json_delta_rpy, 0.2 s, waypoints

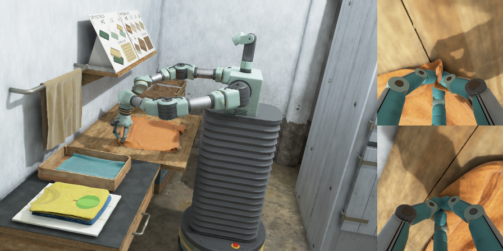R 713 -47 849, 41 5 -91, -91 -6 -41, 0, tips 0 -5 147, 5 4 148, -10 6 147. L 627 240 825, 9 0 -100, 98 16 9, 3, tips 0 5 147, 10 -7 146, -8 -7 147. Base. Camera 106 1920 1593, 9 -93 -35, -98 -14 11

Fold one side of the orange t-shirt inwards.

{"right": {"position": {"x": 0.0, "y": 0.0, "z": 4.0}, "rotation": {"roll": 0.2, "pitch": -0.8, "yaw": 0.0}, "grip": 0.27, "thumb": {"thumb_x": 0.0, "thumb_y": 28.6, "thumb_z": -20.5}, "index": {"index_x": -32.8, "index_y": -19.7, "index_z": -31.4}, "middle": {"middle_x": 32.3, "middle_y": -19.6, "middle_z": -28.6}}, "left": {"position": {"x": -0.2, "y": 1.1, "z": 1.4}, "rotation": {"roll": -0.1, "pitch": -0.1, "yaw": 0.0}, "grip": 0.23, "thumb": {"thumb_x": 0.0, "thumb_y": -27.1, "thumb_z": -19.5}, "index": {"index_x": -30.7, "index_y": 19.2, "index_z": -25.9}, "middle": {"middle_x": 32.4, "middle_y": 21.3, "middle_z": -28.9}}, "base": {"forward": 0.0, "left": -0.2, "turn_left": 0.0}}
